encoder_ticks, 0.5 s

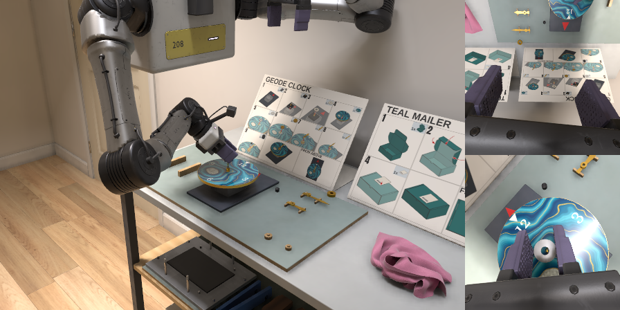R joints 39 20 -118 133 -18 -82 -107, 174 41 138, 46 54 -70, 76 -65 0, 29. L joints 83 35 -49 144 -64 113 12, 275 145 503, 1 -5 -100, -98 18 -2, 94. Torso joints 584. Base. Camera 1006 -779 670, -64 64 -42, 70 71 1
2490,2278,709,3560,1848,1113,834,29,2987,2441,1490,3686,1314,3339,2187,94,584,0,0,2048

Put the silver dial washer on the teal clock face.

2492,2284,704,3548,1844,1135,838,23,2987,2441,1490,3686,1315,3339,2187,94,584,0,0,2048
